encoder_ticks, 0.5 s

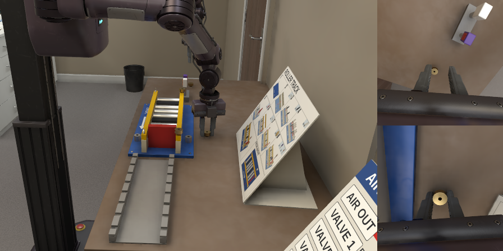R joints 89 -1 -128 72 -53 10 -117, 485 8 3, -1 0 -100, 97 24 0, 25. L joints 114 77 -127 90 -76 5 -150, 434 491 143, 0 0 -100, -95 -32 0, 31. Torso joints 832. Base. Camera 415 -1182 573, 0 91 -42, 100 1 3
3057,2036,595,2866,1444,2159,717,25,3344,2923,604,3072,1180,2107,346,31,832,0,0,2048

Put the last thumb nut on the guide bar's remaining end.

3101,2055,619,2914,1418,2169,732,0,3319,2928,636,3071,1172,2101,592,31,832,0,0,2048
